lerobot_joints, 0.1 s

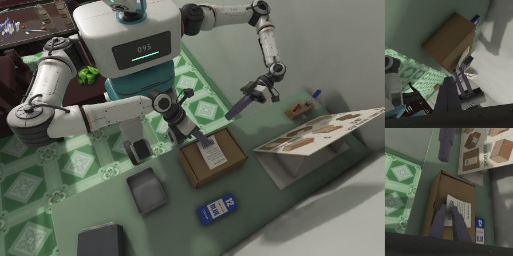R joints 102 22 -104 114 -115 50 11, 457 80 118, 39 49 -78, 90 -4 42, 16. L joints 74 83 -88 106 -26 55 48, 417 213 140, 13 -91 -40, 78 -15 61, 0. Torso joints 288. Base. Camera 720 -167 792, -43 29 -86, 50 87 5
{"right_j1.pos": 101.6, "right_j2.pos": 21.8, "right_j3.pos": -103.9, "right_j4.pos": 114.4, "right_j5.pos": -115.0, "right_j6.pos": 49.8, "right_j7.pos": 10.9, "right_grip.pos": 13, "left_j1.pos": 73.6, "left_j2.pos": 82.5, "left_j3.pos": -88.3, "left_j4.pos": 105.6, "left_j5.pos": -25.5, "left_j6.pos": 55.5, "left_j7.pos": 48.0, "left_grip.pos": 0, "t1.pos": 287.6, "forward.pos": 0.0, "left.pos": 0.0, "turn_left.pos": 0.0}

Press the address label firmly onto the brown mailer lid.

{"right_j1.pos": 101.1, "right_j2.pos": 21.9, "right_j3.pos": -103.7, "right_j4.pos": 113.7, "right_j5.pos": -114.8, "right_j6.pos": 49.6, "right_j7.pos": 10.0, "right_grip.pos": 13, "left_j1.pos": 83.3, "left_j2.pos": 73.6, "left_j3.pos": -91.3, "left_j4.pos": 104.6, "left_j5.pos": -39.9, "left_j6.pos": 53.8, "left_j7.pos": 59.3, "left_grip.pos": 0, "t1.pos": 287.6, "forward.pos": 0.0, "left.pos": 0.1, "turn_left.pos": 0.0}
